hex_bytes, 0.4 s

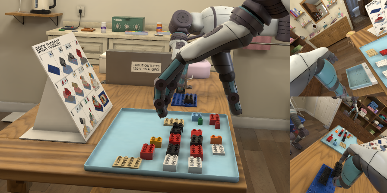R 149 362 1772, 0 100 -3, -13 -3 -99, 36, tips 21 20 153, 21 97 154, 9 56 78. L 112 224 895, 0 100 0, 100 0 7, 119, tips 22 14 152, 30 -130 154, 6 -130 154. Base. Camera 438, 1 23 97, 100 -4 0

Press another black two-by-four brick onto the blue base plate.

7CF72F898800800800D34800800800800800800800800800800800800800800800000800800800800800800800800800800800800
